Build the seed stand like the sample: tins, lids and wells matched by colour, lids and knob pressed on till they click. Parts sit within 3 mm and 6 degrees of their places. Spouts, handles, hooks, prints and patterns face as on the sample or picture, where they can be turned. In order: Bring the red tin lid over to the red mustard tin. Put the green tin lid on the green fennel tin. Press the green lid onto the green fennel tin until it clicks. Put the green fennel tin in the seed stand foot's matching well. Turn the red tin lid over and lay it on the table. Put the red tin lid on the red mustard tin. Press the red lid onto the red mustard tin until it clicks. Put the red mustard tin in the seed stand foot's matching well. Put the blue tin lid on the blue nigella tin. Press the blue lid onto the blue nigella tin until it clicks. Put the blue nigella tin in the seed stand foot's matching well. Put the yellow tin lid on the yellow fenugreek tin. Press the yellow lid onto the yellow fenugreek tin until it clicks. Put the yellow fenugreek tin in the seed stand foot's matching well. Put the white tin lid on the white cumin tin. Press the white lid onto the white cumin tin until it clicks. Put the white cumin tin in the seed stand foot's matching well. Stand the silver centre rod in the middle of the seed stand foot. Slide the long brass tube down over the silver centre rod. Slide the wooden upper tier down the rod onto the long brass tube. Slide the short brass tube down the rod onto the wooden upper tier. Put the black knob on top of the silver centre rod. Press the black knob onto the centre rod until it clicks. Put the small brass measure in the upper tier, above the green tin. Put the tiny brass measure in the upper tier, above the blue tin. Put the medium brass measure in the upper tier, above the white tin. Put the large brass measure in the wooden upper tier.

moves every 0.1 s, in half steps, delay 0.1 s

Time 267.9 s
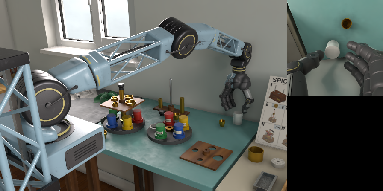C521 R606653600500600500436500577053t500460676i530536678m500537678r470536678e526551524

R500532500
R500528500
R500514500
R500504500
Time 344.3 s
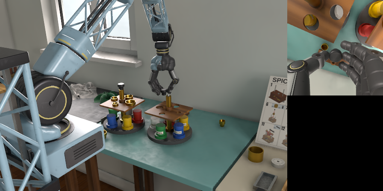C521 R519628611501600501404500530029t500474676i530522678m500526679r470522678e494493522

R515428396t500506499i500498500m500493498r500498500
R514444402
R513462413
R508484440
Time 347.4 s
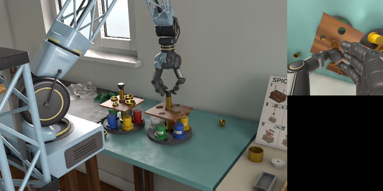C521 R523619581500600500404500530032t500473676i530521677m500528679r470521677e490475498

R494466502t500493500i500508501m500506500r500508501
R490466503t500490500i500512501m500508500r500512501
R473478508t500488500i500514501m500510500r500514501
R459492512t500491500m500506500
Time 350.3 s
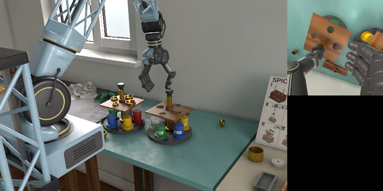C521 R512614584505600498405505530056t500459677i530539678m500539679r470539678e481471501

R507464509t500503500
R518456526t500498499
R534462552t500496499
R552468579
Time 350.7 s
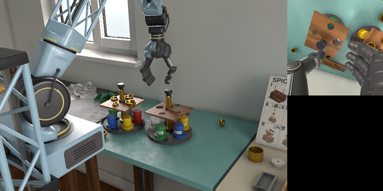C521 R514607588501600500405501530053t500462676i530539678m500539679r470539678e483471499

R562476594e544552549
R563490598
R557512588t500499500
R547534572
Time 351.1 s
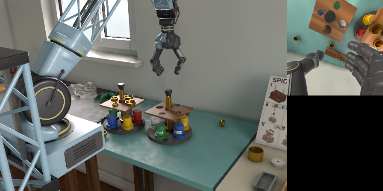C521 R526603606499600499405500530056t500459676i530539678m500539679r470539678e491480508

R535560554
R527588540
R518612529
R511624520
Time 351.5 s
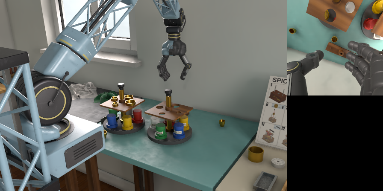C521 R533617617499600499405500530056t500459676i530539678m500539679r470539678e498494519

R505630509
R500630503
R500624500
R499610498
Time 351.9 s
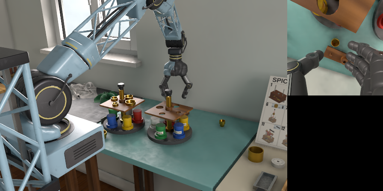C521 R534643619500600499405500530056t500459676i530539678m500539679r470539678e503508528

R499586498
R499562498
R500536500
hold
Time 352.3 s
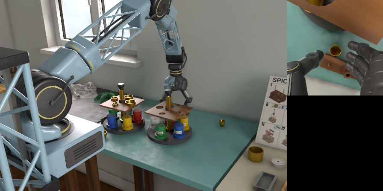C521 R534659619500600499405500530056t500459676i530539678m500539679r470539678e505518533

hold
hold
hold
R499518498t500502500i500499500m500497499r500499500
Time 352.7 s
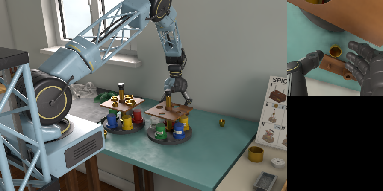C521 R534660619500600500405500530056t500459676i530539678m500539679r470539678e506519533

R500532497t500505500i500495500m500494499r500495500
R500532497t500509500i500492500m500491500r500492500
R500516500t500511500i500489500m500489500r500489500
R500506500t500512500i500488500m500488500r500488500
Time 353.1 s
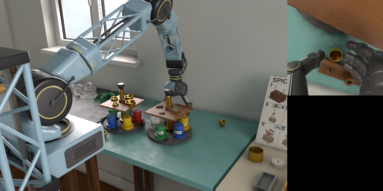C521 R534665619500600500405500530045t500464676i530534678m500532678r470533678e506522535

Rt500502500i500499500m500499500r500499500
Rt500505499i500498500m500498500r500498500
Rt500507498i500498499m500497499r500498499
Rt500509498i500495499m500494499r500495499
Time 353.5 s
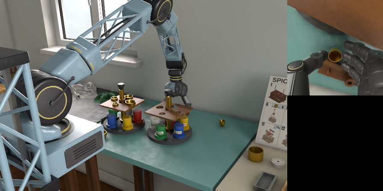C521 R534666619500600500405500530033t500471676i530528678m500527678r470528678e506523535

R500498500
R499484498m500493499
R499466498i500498500m500492498r500498500
R500438500i500498500m500491498r500498500
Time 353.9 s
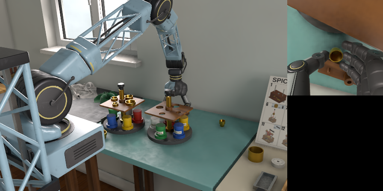C521 R534664619500600500405500530030t500475675i530523677m500528679r470523677e506522535

R500412500
R497390500t500506499m500490498
R495376497
R489370493498502501500
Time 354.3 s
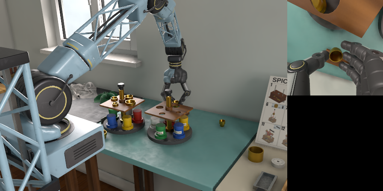C521 R534645619500600500405500530030t500474676i530522677m500527679r470522677e504512530

R483370488498504501500
R475374481500504500500
R468378472500506500500t500507498i500499500m500489497r500499500
R458384459498508501500e461422444
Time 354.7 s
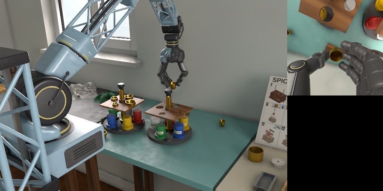C521 R530619616501600501405501532030t500475676i530522677m500528679r470522677e497496521

R449394449498510501500
R445410431498512501500
R445424418498514501500
R453450405498514501500
